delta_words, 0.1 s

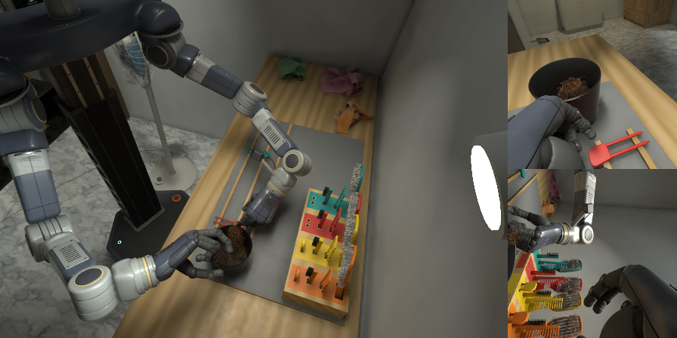R -45 598 236, 88 47 -10, 29 -35 89, 34, tips 15 22 124, 23 71 125, 6 71 125, -10 41 66, -21 39 60. L -5 778 448, -48 86 15, 34 2 94, 23, tips 15 -21 124, 15 -74 126, 6 -43 74, -10 -40 66, -21 -39 59. Base. Camera 850, 3 78 63, 100 -4 0

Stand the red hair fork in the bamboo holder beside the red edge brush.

R right 0t500500500m500500500r500500499l500500500 L left 1 down 4 away 2 tipaway 0 close 1t500499500i500502500m500500499r500500500l500500500 B500500500
